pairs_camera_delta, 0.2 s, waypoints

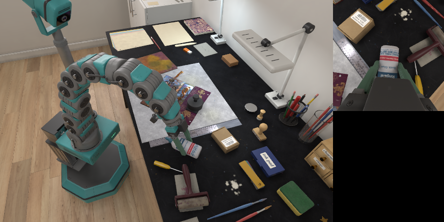R 79 140 834, 39 75 54, -46 66 -60, 54. Camera 1513, 1 -66 -75

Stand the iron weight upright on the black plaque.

position x=+7 y=-5 z=+4 rotation rx=+0.5 ry=-6.0 rz=-6.7 grip=-7
